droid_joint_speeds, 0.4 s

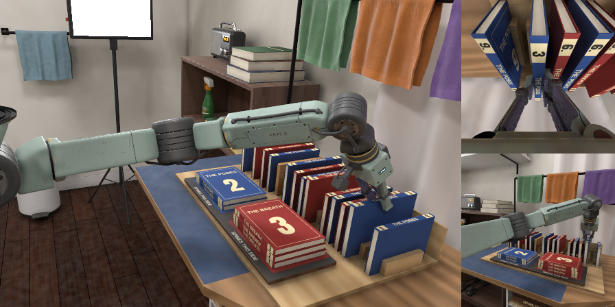R joints -7 92 70 57 -54 -84 -47, 978 -232 142, 57 0 -82, 0 100 0, 15. Torso joints 604. Base. Camera 339 -748 526, 42 83 -36, 90 -43 5

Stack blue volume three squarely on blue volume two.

[0.01, 0.24, -0.09, 0.00, -0.14, -0.21, 0.03, 0.94, 0.001, 0.000, 0.000, 0.000]
